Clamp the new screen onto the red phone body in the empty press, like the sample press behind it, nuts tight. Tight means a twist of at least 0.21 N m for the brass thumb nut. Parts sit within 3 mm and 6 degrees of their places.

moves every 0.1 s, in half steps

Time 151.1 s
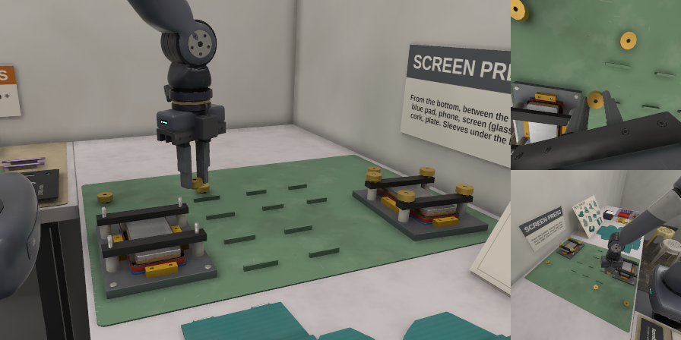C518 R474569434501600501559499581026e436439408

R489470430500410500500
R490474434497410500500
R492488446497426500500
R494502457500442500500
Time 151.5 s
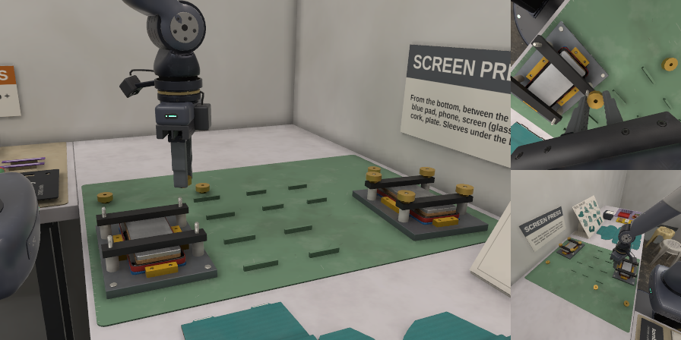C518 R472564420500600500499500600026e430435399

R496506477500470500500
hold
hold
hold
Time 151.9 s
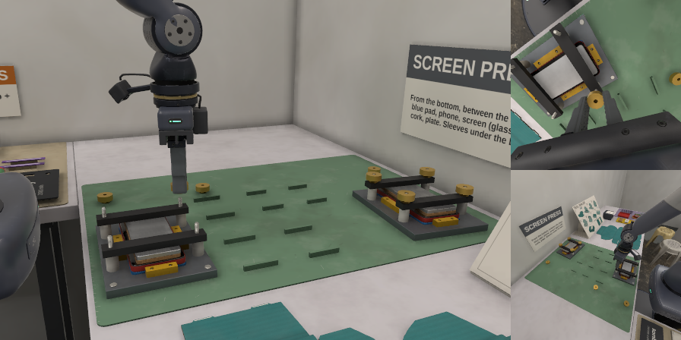C518 R471565418500600500486500599026e430435398

R500502500
R500508500
R500512500
R500512500
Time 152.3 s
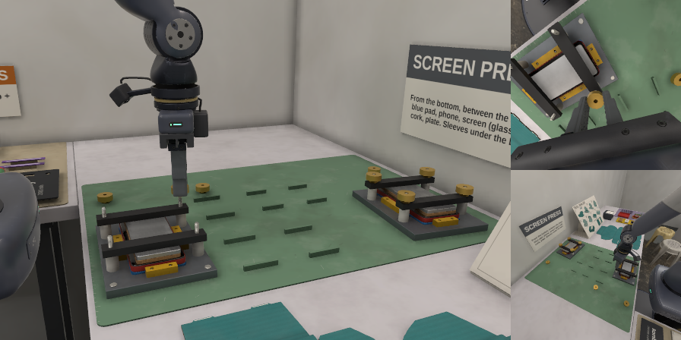C518 R471566418500600500486500599026e432435399

hold
R499500498
hold
hold
R499508498
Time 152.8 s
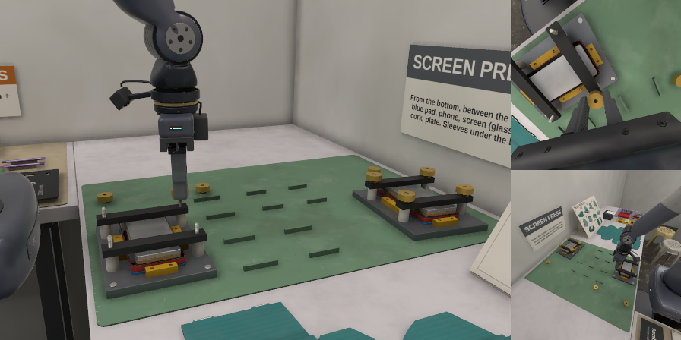C518 R471567418500600500486500599026e432436399

R499516498500506500500
R500512500500548500500
R500504500500592500500
R500500500500612500500
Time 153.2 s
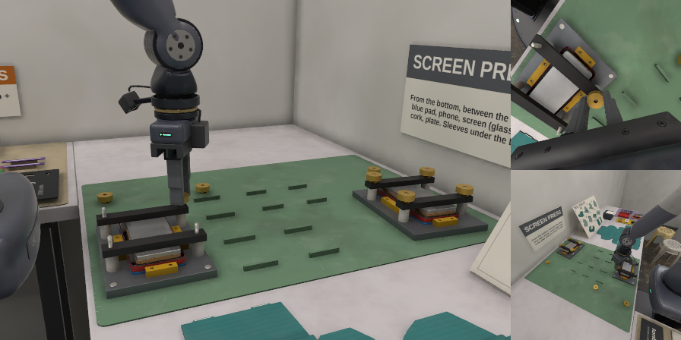C518 R471570418500600500521500598026e435437400

R500500500500616500500
R500500500502618499500
R500500500502616499500
R500500500500616500500
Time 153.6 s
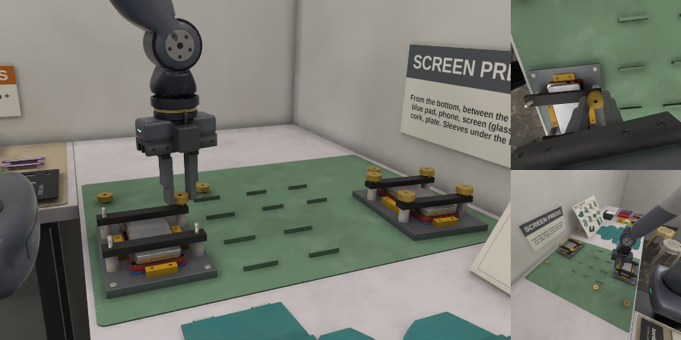C518 R471570418500600500589500545026e434437400

R501500502501614502500
R501500502503618500500
R503500500502618499500
R503500500500614500500
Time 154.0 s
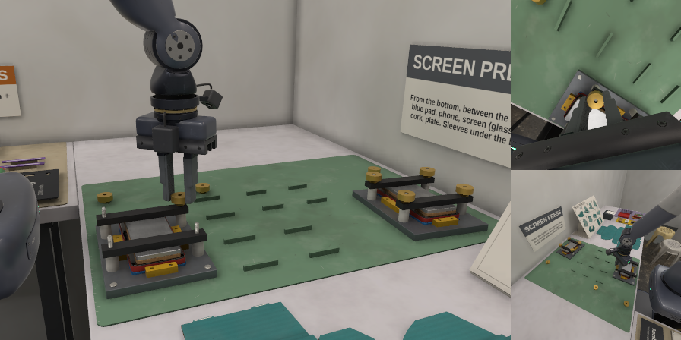C518 R471570418500600500592500461026e435437400

R503500500502616499500
R503500500502618499500
R503500500502616499500
R503500500502614499500
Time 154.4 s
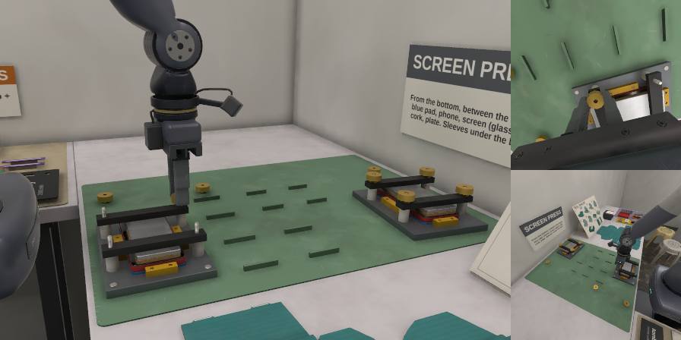C518 R471570418500600500529500404026e435437401

R503500500502616499500
R503500500500618500500
R504500499502616499500
R504500499502614499500
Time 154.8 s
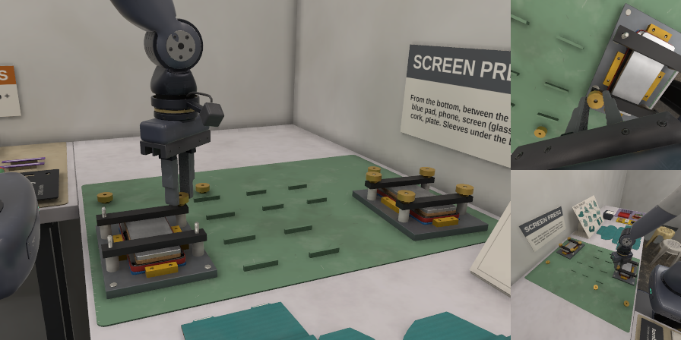C518 R471570418500600500444500417026e435437401

R504500499502614499500
R503500497502618499500
R503500497502618499500
R503500497500614500500
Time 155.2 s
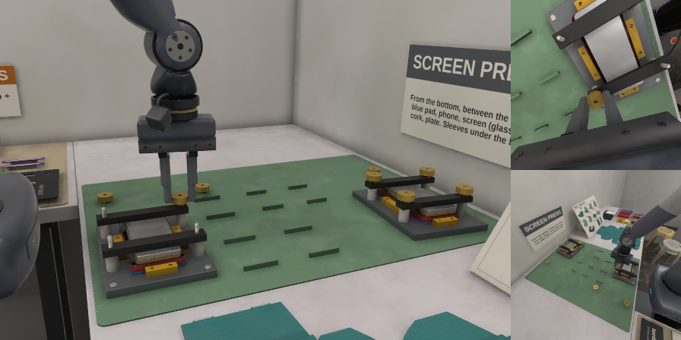C518 R471570418500600500400500491026e435437400

R503500497500614500500
R502500499500618500500
R502500499500602500508
R502500499500520500500
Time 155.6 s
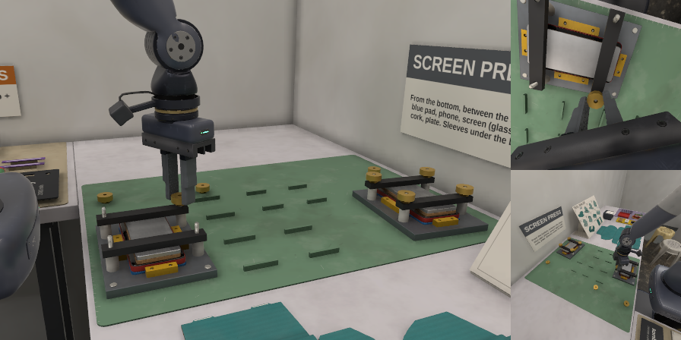C518 R471570418500600500426500567027e435437401

R502500499499430498500
R499500498499390498500
R499498498500386500500
R499498498500382500500
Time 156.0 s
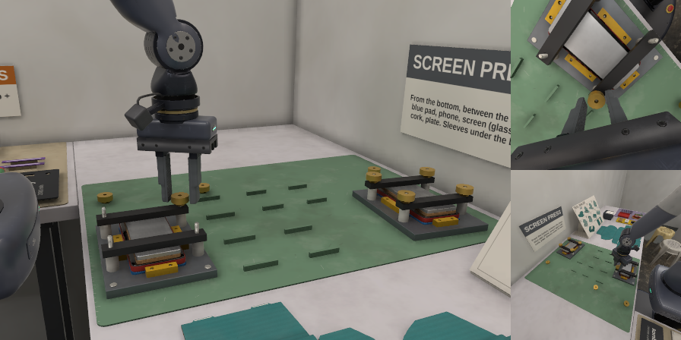C518 R471570418500600500400500505034e435437401

R499500498500384500500
R499500498500384500500
R502500499500384500500
R502498499500384500500
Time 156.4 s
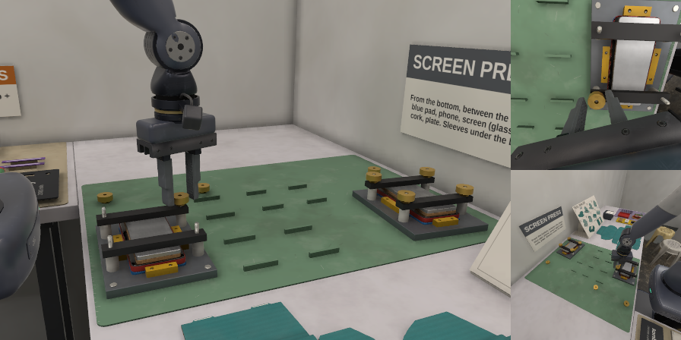C518 R471570418500600500433500426034e435437401

R499498498500384500500
R499500498500382500500
R499500498500384500500
R500500500500384500500
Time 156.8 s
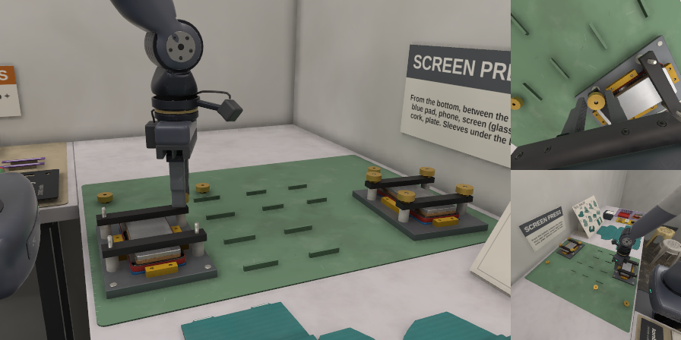C518 R471570418500600500514500401034e435437400

R499500498499384498500
R499500498499382498500
R499498498500384500500
R502498499500382500500
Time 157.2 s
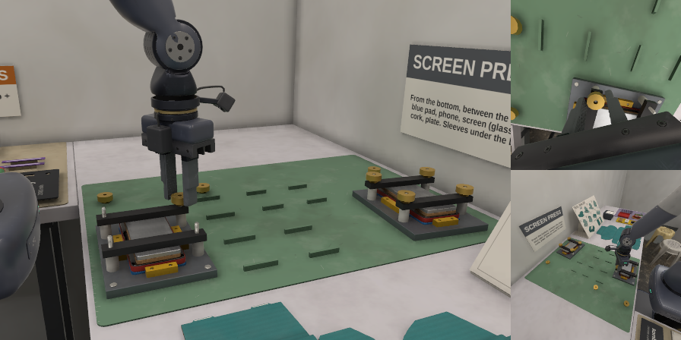C518 R471570418500600500585500448034e435437401

R502498499500382500500
R499500498499386498500
R499500498499382498500
R499500498500382500500
